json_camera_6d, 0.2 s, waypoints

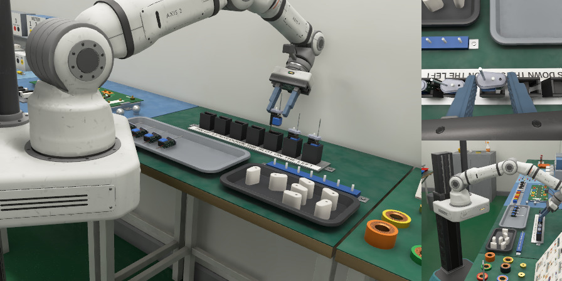R 186 -84 1142, -43 88 -20, -81 -28 52, 38. Base. Camera 1212, 7 -94 -33
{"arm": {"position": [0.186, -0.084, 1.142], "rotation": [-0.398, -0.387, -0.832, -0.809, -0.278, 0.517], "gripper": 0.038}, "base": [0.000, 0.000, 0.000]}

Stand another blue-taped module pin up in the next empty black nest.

{"arm": {"position": [0.186, -0.069, 1.148], "rotation": [-0.402, -0.384, -0.831, -0.810, -0.274, 0.518], "gripper": 0.032}, "base": [0.000, 0.000, 0.000]}
